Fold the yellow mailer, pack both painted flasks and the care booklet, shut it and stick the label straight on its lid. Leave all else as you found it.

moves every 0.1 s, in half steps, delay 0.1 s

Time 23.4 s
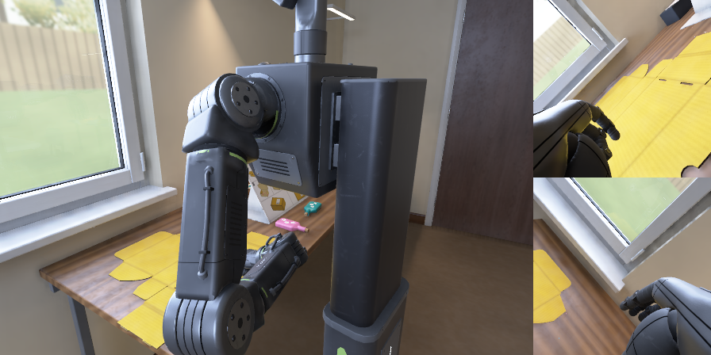C517 R481545514500600502405500533079t513493604i518585606m503586605r489586602l476584588e573503532 L491626426478595521570530435034t513492596i513429596m505463562r492466555l482468550e486578334

R481594435500450500500e467524508 Lt501485498i502514498m500500498r500500498l501499498
R481594435502450500500 Lt500500498i500500498m501500500r500501500l501500500
R481594435502450500500 Lt500500499i500500499
R481594435502450500500 Lt499506497i499492498m500500501l500500501
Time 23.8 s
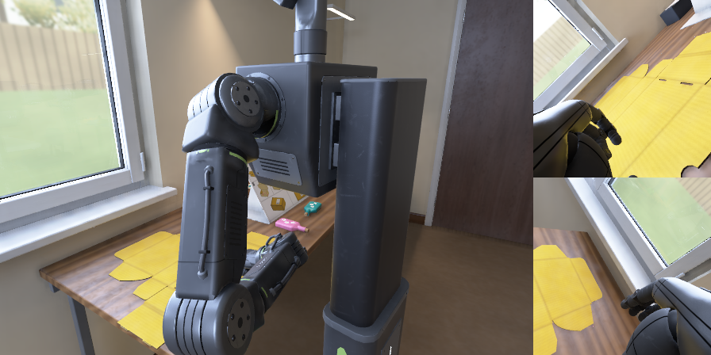C517 R477561503500600503400500505080t513493604i518586605m503586605r489586602l476584588e567507533 L491626427478595521570531435024t513486593i513436593m505463561r492466555l482467549e486578334

R481594435502450500500 Lt500503498r500500501
R481594435502450500500
R481592435502448500500
R481594435500450500500e428532498
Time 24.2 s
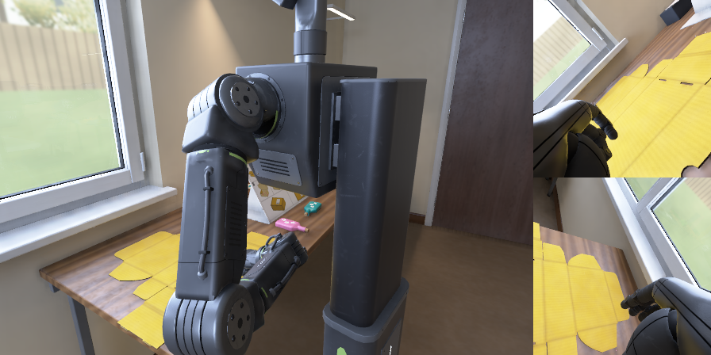C517 R474577493500600504403501476080t513493604i518586605m503586605r489586602l477584588e557514534 L491626426478595521570530435031t513490591i513430591m505463562r492467556l482467550e486578334

R481594435500450500500e422534493
R481594435502450500500
R481592437502450500500
R481592437502450500500 L502498498
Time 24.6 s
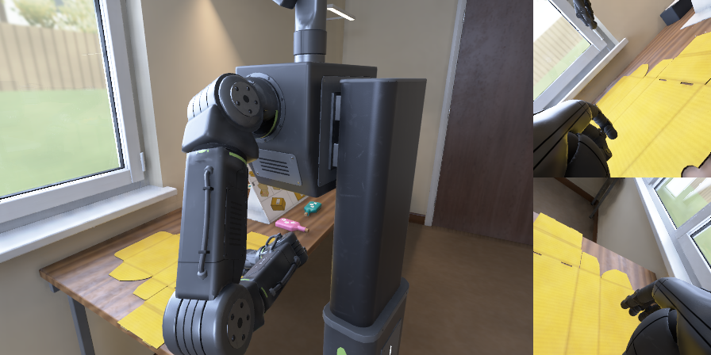C517 R470593483499600505414502449080t513493604i518586605m503586605r489586602l477584588e544519533 L491626426478595521570530435031t513491591i513430591m505463562r492467556l482467550e486577334

R483592438502450500500
R483592438502452500500 L502500498
R486598450502460500500e412534462 L500508498
R490602465502474502500e432544464 L500518498e512500499
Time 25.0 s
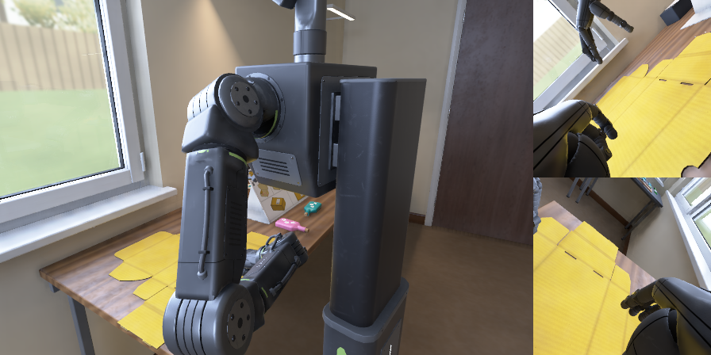C517 R467608473498600505432503427080t513493604i518586605m503586605r489586602l477584588e528525528 L491626426478595521570530435031t513491591i513430591m505463562r492467556l482467550e486577334

R496608481500486502500e454558466 L500526498e518500498
R499610492e475572469 L502530498e522500499
R502584498 L502524498
R502548500
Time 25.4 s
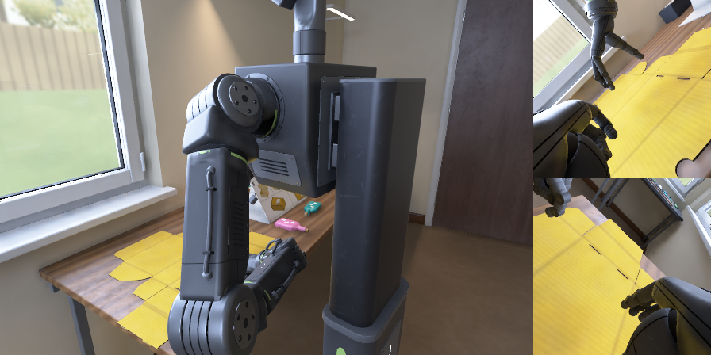C517 R466624469498600505439502421080t513493604i518586605m503586605r489586602l477584588e522532524 L491629426478595521570531435031t513491591i513430591m505463562r492467556l482467550e489577333

hold
hold
hold
hold
